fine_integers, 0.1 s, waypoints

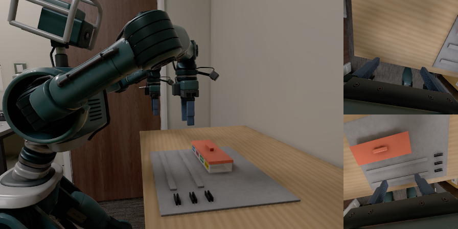R 416 -103 172, 1 -1 -100, -1 -100 1, 72. L 344 282 146, 0 0 -100, 0 -100 0, 110. Base. Camera 258 -800 305, 15 98 -16, 99 -16 -2
41609,-10252,17155,31328,-90,123,7184,34388,28182,14631,31415,1,-6,11000,0,0,0

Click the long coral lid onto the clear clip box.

done
